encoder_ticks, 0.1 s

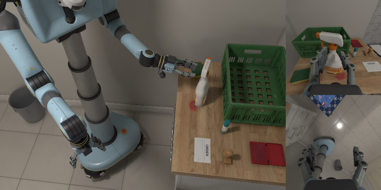R joints 27 0 81 0 -108 0, 515 -241 230, 0 0 -100, 0 -100 0, 104. L joints -13 -2 98 -76 -42 79, 455 379 225, 73 64 -24, 65 -75 -4, 38. Torso joints 747. Camera 1039 -306 1243, -50 33 -80, 61 79 -5
2359,2048,2968,2048,817,2048,104,1905,2029,3160,1187,1573,2942,38,747

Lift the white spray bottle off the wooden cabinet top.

2359,2048,2968,2048,817,2048,104,1907,2033,3157,1189,1573,2944,38,747
